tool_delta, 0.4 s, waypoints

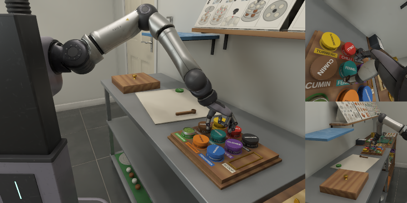R 235 349 600, 0 100 0, 99 0 -15, 60, tips 13 3 105, 20 75 106, 5 76 105, -8 35 48. Base. Camera 416, 0 38 92, 100 0 0

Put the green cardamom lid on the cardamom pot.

R653483484500499468503t500498500i500501500m500500500r500499507 B500500500
